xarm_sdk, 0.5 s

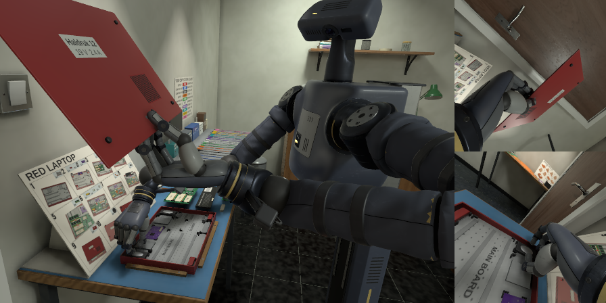R 580 49 25, 5 23 -97, 29 93 24, 11, tips 17 28 106, 17 65 108, 6 44 74, -9 40 65, -22 39 59. L 482 321 443, 49 -14 86, -86 3 50, 0, tips 15 -41 124, 21 -53 125, 4 -51 125, -12 -49 118, -28 -53 108. Base. Camera 416 723 522, -11 -95 -29, -99 10 4
right.set_servo_cartesian([579.9, 49.3, 25.0, 166.4, -1.0, 163.2])
right.set_gripper_position(97)
right.move_thumb(17.5, 28.4, 106.4)
right.move_index(17.5, 65.1, 108.0)
right.move_middle(6.4, 43.6, 73.6)
right.move_ring(-9.5, 39.7, 65.3)
right.move_little(-21.6, 39.3, 58.9)
left.set_servo_cartesian([482.1, 321.2, 443.2, 30.3, -6.0, 84.7])
left.set_gripper_position(0)
left.move_thumb(15.1, -41.1, 123.6)
left.move_index(20.5, -53.0, 124.8)
left.move_middle(4.3, -50.9, 125.1)
left.move_ring(-12.0, -48.9, 117.8)
left.move_little(-27.5, -53.2, 108.2)
base.move(0.0, 0.0, 0.0)

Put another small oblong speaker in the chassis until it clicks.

right.set_servo_cartesian([580.7, 50.3, 26.1, 167.5, -1.3, 152.7])
right.set_gripper_position(20)
right.move_thumb(17.5, 33.4, 106.4)
right.move_index(18.3, 55.8, 108.1)
right.move_middle(6.4, 43.7, 73.6)
right.move_ring(-9.5, 39.7, 65.8)
right.move_little(-21.5, 39.3, 59.9)
left.set_servo_cartesian([481.8, 320.9, 443.8, 30.1, -6.0, 84.7])
left.move_thumb(18.2, -80.2, 99.5)
left.move_index(19.6, -31.0, 112.6)
left.move_middle(5.2, -38.0, 117.2)
left.move_ring(-11.7, -47.4, 116.9)
